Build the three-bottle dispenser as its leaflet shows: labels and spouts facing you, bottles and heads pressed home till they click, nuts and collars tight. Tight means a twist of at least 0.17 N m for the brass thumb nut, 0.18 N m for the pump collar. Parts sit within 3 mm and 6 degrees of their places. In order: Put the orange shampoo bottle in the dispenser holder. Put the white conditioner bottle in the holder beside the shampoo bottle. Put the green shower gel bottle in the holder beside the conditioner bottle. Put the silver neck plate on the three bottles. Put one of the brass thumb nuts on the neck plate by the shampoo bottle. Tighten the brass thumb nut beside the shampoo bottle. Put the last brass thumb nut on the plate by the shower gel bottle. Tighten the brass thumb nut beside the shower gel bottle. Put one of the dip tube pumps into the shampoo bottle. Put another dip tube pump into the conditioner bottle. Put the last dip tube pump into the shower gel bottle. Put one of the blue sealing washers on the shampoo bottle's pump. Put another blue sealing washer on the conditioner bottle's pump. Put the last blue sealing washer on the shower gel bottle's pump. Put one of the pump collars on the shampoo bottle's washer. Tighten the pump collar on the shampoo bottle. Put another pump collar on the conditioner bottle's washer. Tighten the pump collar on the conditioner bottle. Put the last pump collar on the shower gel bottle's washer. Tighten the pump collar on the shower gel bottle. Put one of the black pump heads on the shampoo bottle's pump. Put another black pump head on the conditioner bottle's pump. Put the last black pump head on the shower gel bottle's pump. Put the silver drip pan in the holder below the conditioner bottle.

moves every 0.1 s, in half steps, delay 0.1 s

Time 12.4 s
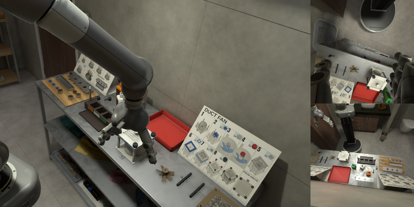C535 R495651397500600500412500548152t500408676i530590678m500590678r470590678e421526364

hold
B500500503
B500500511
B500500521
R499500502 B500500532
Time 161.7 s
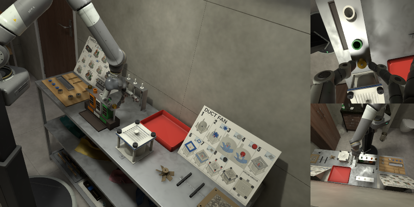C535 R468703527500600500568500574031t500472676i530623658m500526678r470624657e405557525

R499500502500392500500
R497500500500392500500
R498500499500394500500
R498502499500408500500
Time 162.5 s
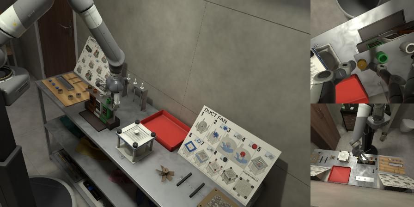C535 R468704527500600500467500594031t500472676i530623658m500526678r470624657e411555512

hold
Rt500504500m500496500
R501500498t500505500m500495500
Rt500506500m500494500
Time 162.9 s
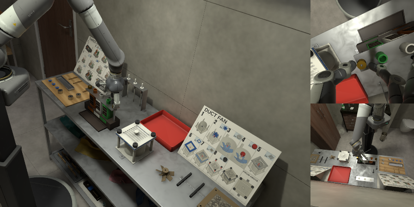C535 R468704527500600500467500594026t500474676i530623658m500523678r470624657e411555512

R500500500t500502499m500497499
Rt500504498i500499500m500494497r500497503
Rt500507497i500496503m500489496r500493506
R500500500500504500500t500509496i500492506m500487495
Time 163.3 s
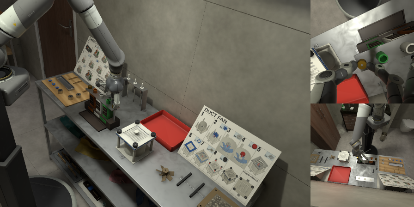C535 R468704527500600500467500595020t500476675i530619662m500520677r470622659e411555512

R500500500500524500500t500509497i500493505m500488496r500492506
R500498500500552500500t500509497i500495503r500492506
R500498500500580500500i500499501m500488496r500492506
R500500500500600500500i500501499r500492505e482508545
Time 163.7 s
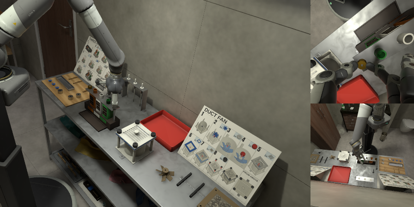C535 R468704527500600500505500600019t500477675i530606672m500519677r470613667e409556516

R500500500500610500500r500492505
R500500500500612500500i500501499r500492505
R500500500500612500500i500497502r500492505
R500500500500612500500i500495503r500492504
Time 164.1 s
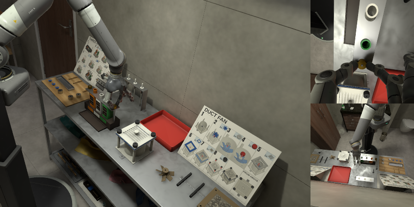C535 R468704527500600500579500562019t500478675i530608670m500519677r470603672e405558526

R500500500500610500500
R501498498500610500500
R500500500500610500500i500498501r500496501e475528554
R498500499498612499500
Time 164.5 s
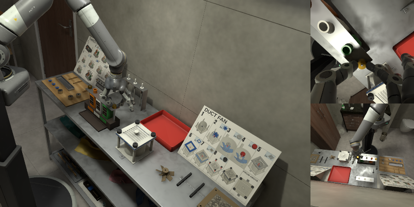C535 R468704527500600500598501481018t500478675i530603673m500519677r470597675e400563537

R498500499498612499500
R498500499500610500500i500498501
R500500497500610500500
R498500499500612500500
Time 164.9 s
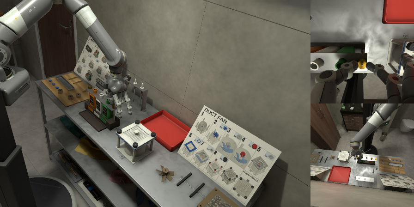C535 R468704527500600500549500413018t500478675i530601674m500519677r470594676e395571548

R498500499500612500500
R498500499500610500500i500498501m500487495
R498500499499610502500
R498500499497612500500
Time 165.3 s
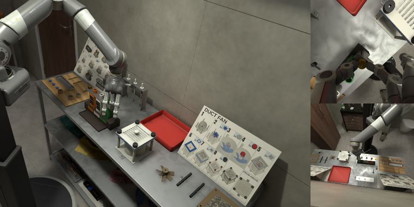C535 R468704527499600500466500406018t500478675i530600675m500519677r470594676e391580556

R498500499498610499500
R497500500500608500500
R498500499500606500500
R500500500500604500500e482556529
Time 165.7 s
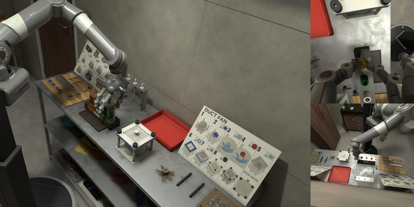C535 R467704527500600500407500463018t500478675i530599675m500519677r470594676e386591564

R497500500500592500500
R500500500499574502500
R500500500500546500500
R498500499500518500500
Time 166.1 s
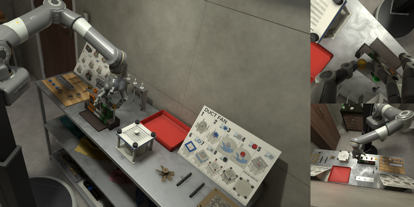C535 R467704527500600500402500518018t500478675i530599675m500519677r470594676e384600567

hold
hold
R498498499500490500500t500506498m500492497
R498498499500480500500t500501500m500498500
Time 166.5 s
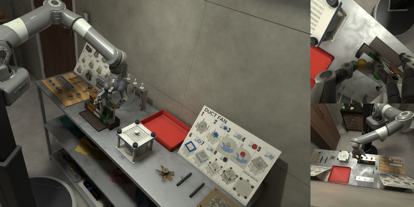C535 R467704527500600500401500515017t500478675i530599675m500518677r470594676e384599567

R498496499500462500500t500499500m500501500
R500496500500442500500t500497500m500503500
R500498500500422500500t500496500m500504500
R500498500500406500500m500504500
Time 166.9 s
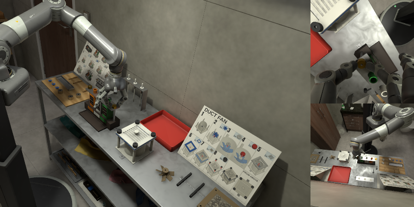C535 R467703527500600500403500474022t500475675i530599675m500521677r470594676e386593565

R501498498500398500500i500503498m500503500r500504498
R501498498500398500500i500512493m500503500r500513493
R501498498500398500500t500499500i500516490m500503501r500517491
R500500500500398500500i500516489r500521488
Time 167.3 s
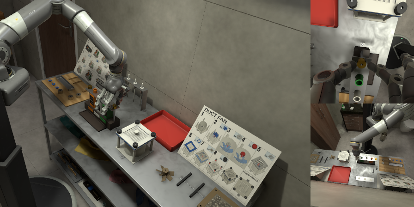C535 R468703527500600500450500413028t500473675i530609669m500524677r470605671e390582558

R500500500500398500500i500512491r500514491
R501498498500398500500t500499500i500510492r500512491e518462465
R502498501500398500500i500507494r500507494
R502500501502398501500r500506495
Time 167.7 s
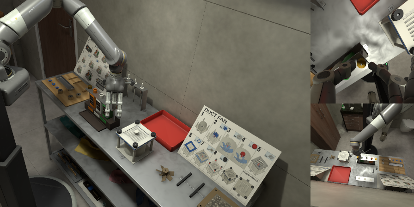C535 R468703527500600500537500407030t500472676i530623659m500525678r470622659e393573550

R500500500502398501500i500502498
R500498500500398500500
R500498500500398500500i500501499
R500498500500398500500
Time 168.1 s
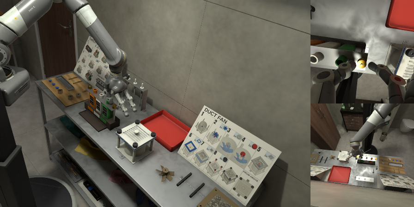C535 R468703527500600500588500452030t500472676i530624657m500525678r470624657e398565540

R502500501500398500500
R500500500500398500500
R499500502500398500500e517482463
R499498502500398500500
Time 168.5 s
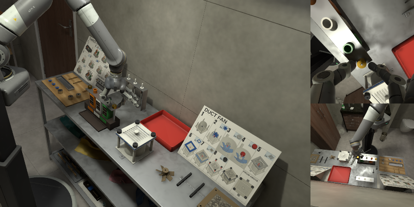C535 R468703527500600500596500529030t500472676i530625657m500525678r470624657e402560531

R499500502500398500500
R500500500500402500500
R500504500499416502500
R500510500499436502500
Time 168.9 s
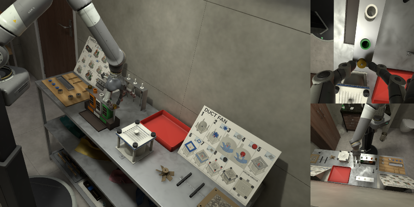C535 R468703527500600500551500586030t500472676i530625657m500525678r470624657e406557522

R499508502502464501500
hold
Rm500501500
hold
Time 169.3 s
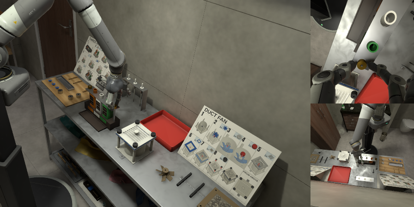C535 R468704527500600500536500593030t500472676i530625657m500525678r470624657e408557520

Rt500503500m500496500
Rt500510500m500495500
Rm500495500
Rt500499500m500495500
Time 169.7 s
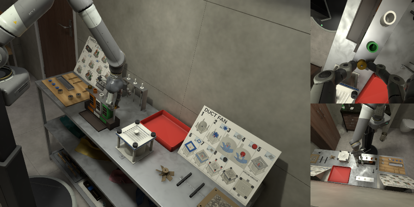C535 R468704527499600500537500593022t500476676i530625657m500522678r470624657e408557520

Rt500501500m500499500
Rt500511496i500497503m500484494r500497503
Rt500523491i500493506m500470486r500493506
Rt500530486i500493506m500460478
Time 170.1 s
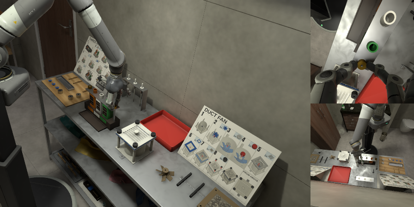C535 R468704527499600500537500593019t500477676i530622659m500520678r470622659e408557520

R502500501500502500500i500492506m500462479r500492506
R502500501500520500500t500528487i500492506r500492506
R502498501498540499500t500527488i500492506m500462480r500492506
R502498501498548499500i500492505r500492505
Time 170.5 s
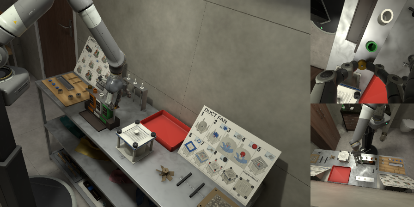C535 R468704527499600500551501586018t500478675i530613666m500519677r470612667e407558522

R502500501500550500500i500492505r500492505
R503500500501550498500i500492505m500463480r500492505
R503498500501548498500i500492505r500492505
R502498501500548500500i500492504e489508527
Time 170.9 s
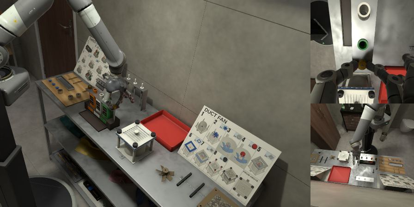C535 R468704527500600500581500558018t500478675i530602673m500519677r470602674e405559526

R503500500500550500500
R502498501500550500500
R502498497498548499500t500526488i500496502m500464481
R504500495498548499500
